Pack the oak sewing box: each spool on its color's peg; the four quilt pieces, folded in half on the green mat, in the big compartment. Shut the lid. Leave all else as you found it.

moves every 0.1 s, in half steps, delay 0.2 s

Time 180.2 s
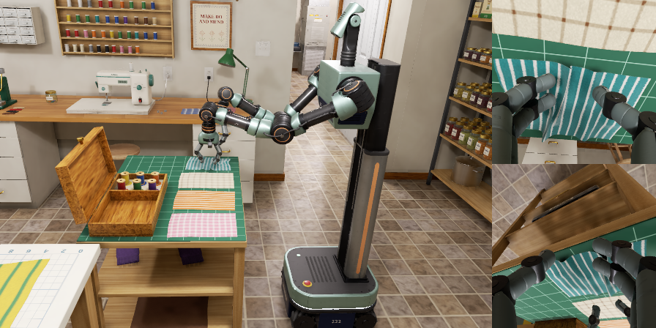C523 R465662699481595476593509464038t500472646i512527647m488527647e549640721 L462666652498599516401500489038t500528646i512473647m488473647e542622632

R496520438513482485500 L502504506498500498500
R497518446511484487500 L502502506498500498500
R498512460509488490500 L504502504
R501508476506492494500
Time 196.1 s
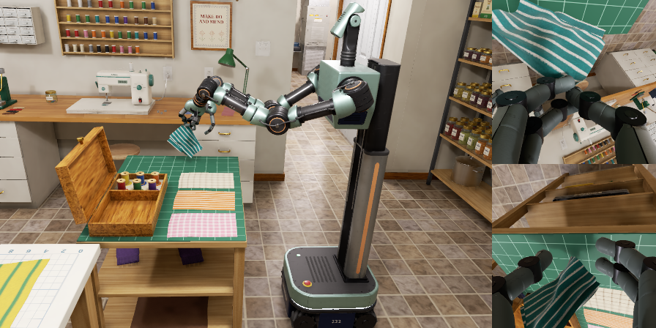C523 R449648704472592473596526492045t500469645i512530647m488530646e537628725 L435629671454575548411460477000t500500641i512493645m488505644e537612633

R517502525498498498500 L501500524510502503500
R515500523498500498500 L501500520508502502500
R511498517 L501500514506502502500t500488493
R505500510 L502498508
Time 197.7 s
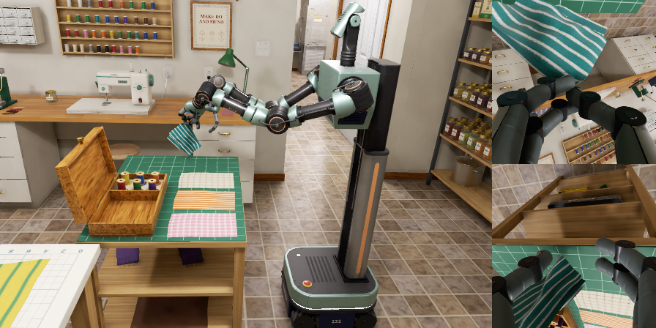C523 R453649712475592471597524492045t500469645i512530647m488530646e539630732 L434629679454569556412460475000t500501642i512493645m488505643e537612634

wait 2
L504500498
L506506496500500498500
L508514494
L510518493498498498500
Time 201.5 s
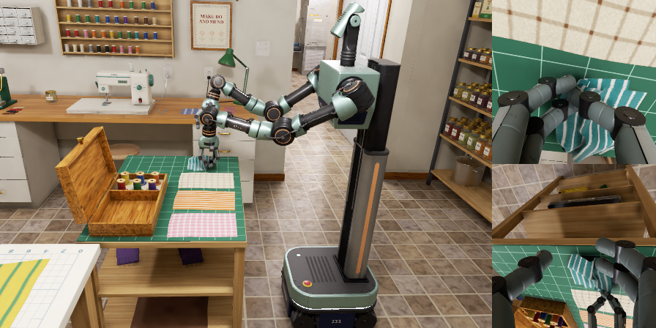C523 R453649712475592471597524492045t500469645i512530647m488530646e539630732 L463671651497599513402500481000t500501642i512494645m488505644e543624633

hold
hold
hold
R503500490500500498500t500501500i500499500
R505504478502500496500t500506499i500494499m500496500
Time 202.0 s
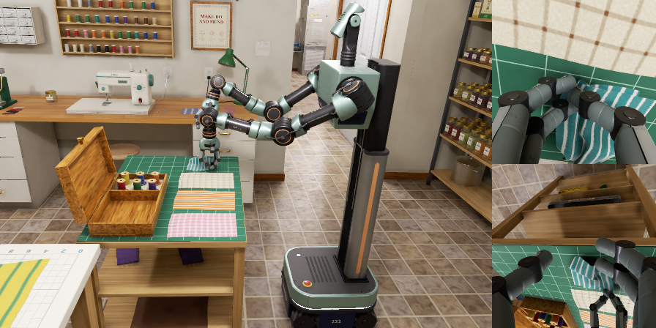C523 R453649712475592471597524492045t500469645i512530647m488530646e539630732 L464673650499599511402501480000t500501642i512494645m488505644e543624633

R506508460504500494500t500503500i500496500m500497500
R507512444504500492500t500505499i500495499m500496499
R508516428507502490500t500513497i500490498m500490498
R509522420507502488500t500502500i500498500m500498500
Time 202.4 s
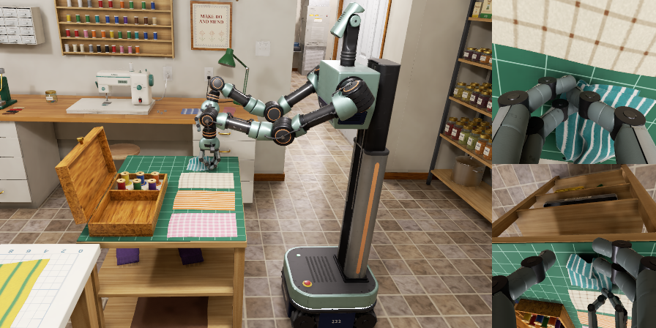C523 R453651706478594473598521492038t500472645i512526646m488528646e539630728 L464673650499599511402501480000t500501642i512494645m488505644e543624633

R511526418507502488500t500497501i500503501m500501501
R510528422507500488500i500505501
R508534432509500490500 L504498500
R507536448506502492500
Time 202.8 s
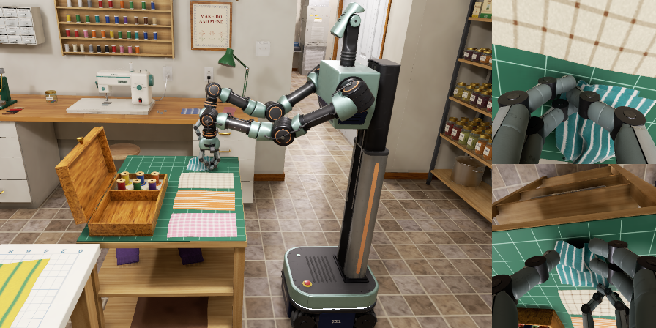C523 R455656690486596477599513492032t500475645i512524646m488525646e538626717 L464673650499599511402501480000t500501642i512494645m488505644e543624633

R506528468504502496500
R503518482
R502508492
R502500498500500500500
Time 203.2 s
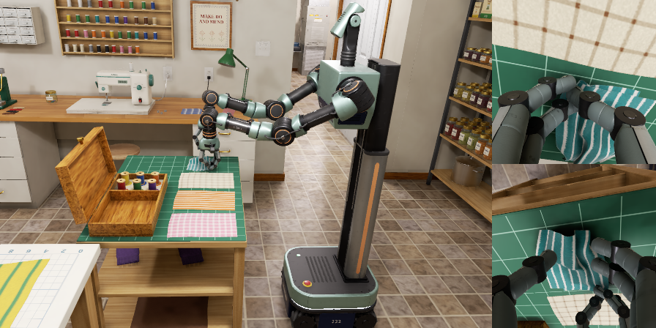C523 R456663681491598482599508492035t500473645i512526647m488526646e538622709 L464673650499599511402501480000t500501642i512494645m488505644e543624633

R504498500
hold
hold
hold
hold
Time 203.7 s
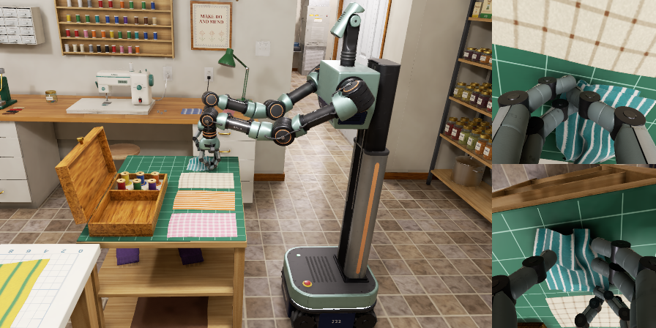C523 R456664680491598482599508492035t500473645i512526647m488526646e538622709 L464673650499599511402501480000t500501642i512494645m488505644e543624633

R502498502
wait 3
R506500500502500500500
R508502498506500498500
R512508497510500495500
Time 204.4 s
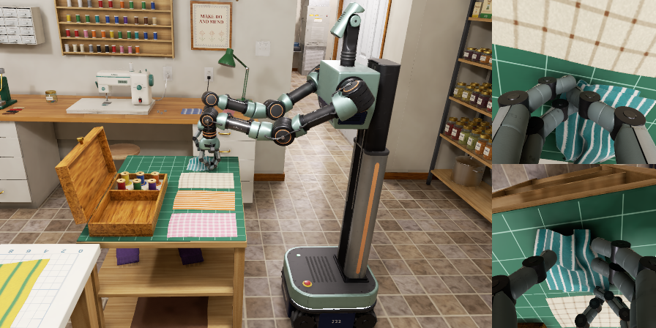C523 R456664680491598482599508492035t500473645i512526647m488526646e537622709 L464673650499599511402501480000t500501642i512494645m488505644e543624633

R514512497512500493500
R516516495517500491500
R518520493519500489500
R516522495514502493500
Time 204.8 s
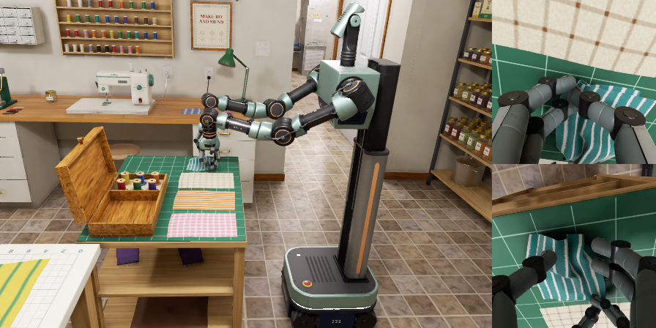C523 R458667680495599489600504492035t500473645i512526647m488526646e537620707 L464673650499599511402501480000t500501642i512494645m488505644e543624633

R510524499508502496500
R506520500
R504510500
R504504502
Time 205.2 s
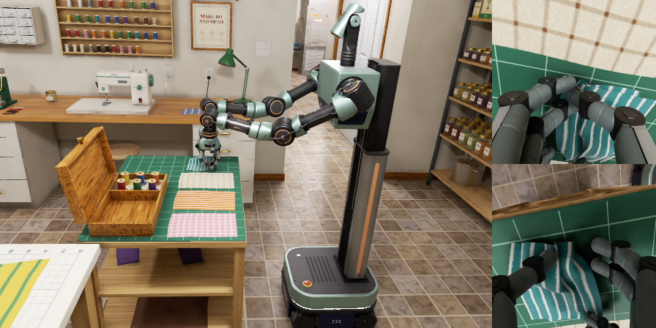C523 R460672679500600499600500492035t500473645i512526647m488526646e536617705 L464673650499599511402501480000t500501642i512494645m488505644e543624633

hold
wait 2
R504498500
R504502500
R504504500
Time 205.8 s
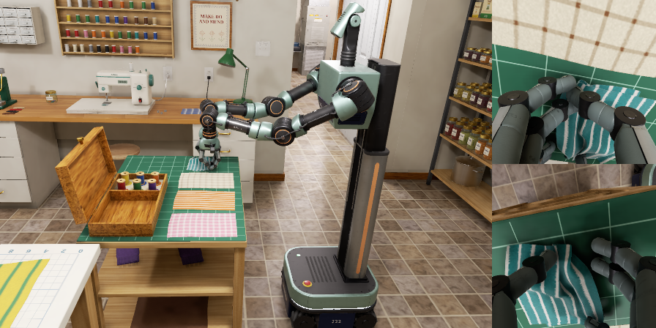C523 R460673679500600499600500492035t500473645i512526647m488526646e536617705 L464673650499599511402501480000t500501642i512494645m488505644e543624633

R504506500
R504506500
R504508500
hold
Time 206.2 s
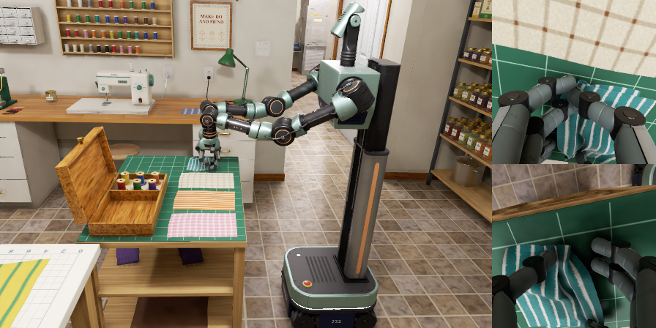C523 R460674679500600499600500492035t500473645i512526646m488526646e536617705 L464673650499599511402501480000t500501642i512494645m488505644e543624633

Rt500499501
hold
Ri500500501
R504506500
hold
Rt500498501
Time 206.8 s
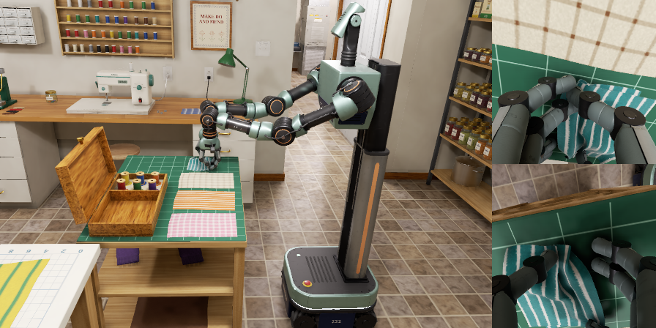C523 R460674679500600499600500492035t500474645i512526647m488526646e536616705 L464673650499599511402501480000t500501642i512494645m488505644e543624633

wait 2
Rt500505500i500495500m500495500
hold
Rt500505500
Rt500506500i500494500m500495500
Rt500506499m500495500
Rt500501499i500494499
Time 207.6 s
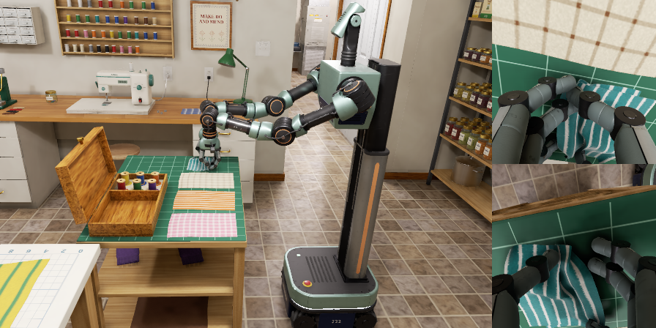C523 R460674679500600499600500491031t500476646i512526647m488522646e536616705 L464673650499599511402501480000t500501642i512494645m488505644e543624633

Ri500493499m500495500
Rm500495500
Rm500495500
Rm500495500
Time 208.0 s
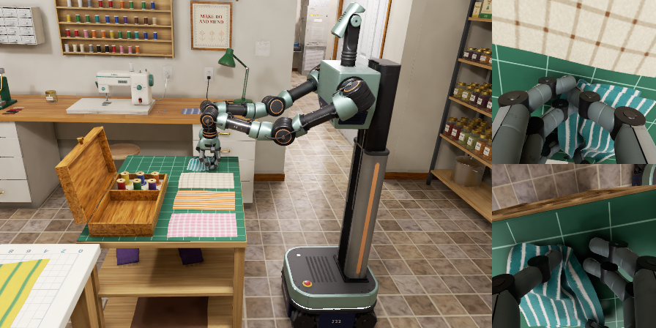C523 R460674679500600499600500491024t500478645i512524647m488516646e536616705 L464673650499599511402501480000t500501642i512494645m488505644e543624633

Rt500499501m500495500
Ri500499500m500495500
Rm500495500
Rt500499500m500495500
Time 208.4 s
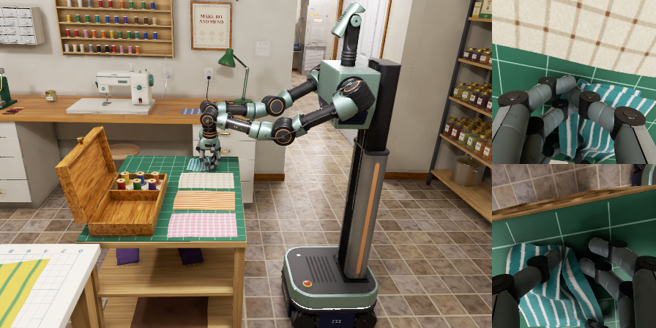C523 R460674679500600499600500491022t500478645i512523647m488510647e536616705 L464673650499599511402501480000t500501642i512494645m488505644e543624633

Rm500495500
Ri500499500m500495500
Rm500494500
Rt500506499i500495499m500495498
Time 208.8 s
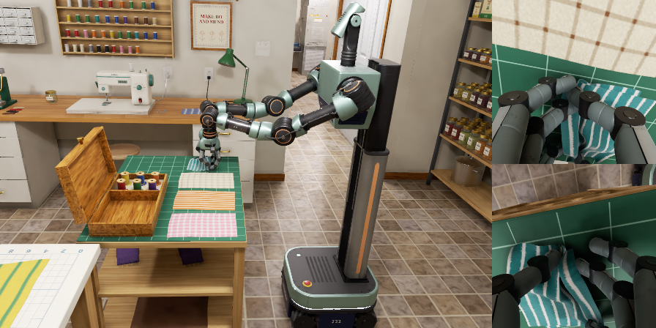C523 R460674679500600499600500491019t500478645i512523647m488505647e536616705 L464673650499599511402501480000t500501642i512494645m488505644e543624633

Rt500514495i500489496m500490494
Rt500521491i500483494m500484491
Rt500519492
Rm500488494
Rt500513495i500496499m500487494
